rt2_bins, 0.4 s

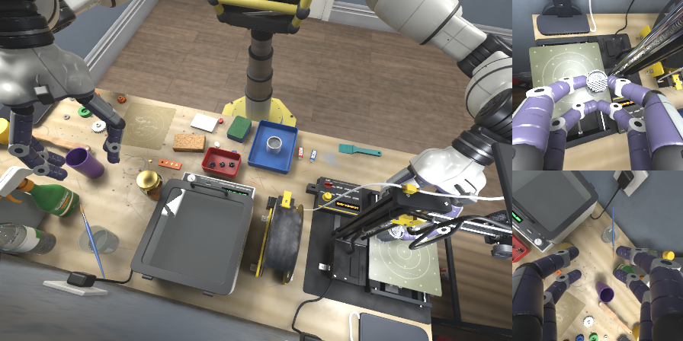R 895 -255 255, 42 9 -91, 68 -69 25, 80, tips 29 -52 235, 29 53 235, -29 52 235, -29 -52 235. L 835 540 107, 49 -27 -83, -24 -96 17, 37, tips 30 30 235, 29 -33 234, -29 -10 228, -29 9 228. Camera 1084 181 749, -44 -7 -90, -21 98 3

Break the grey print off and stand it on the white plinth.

0 128 128 128 128 128 128 154 128 128 128 128 128 128 128 128 128 128 128 128 109 110 139 131 131 126 228 128 128 128 128 128 128 128 128 128 128 128 128
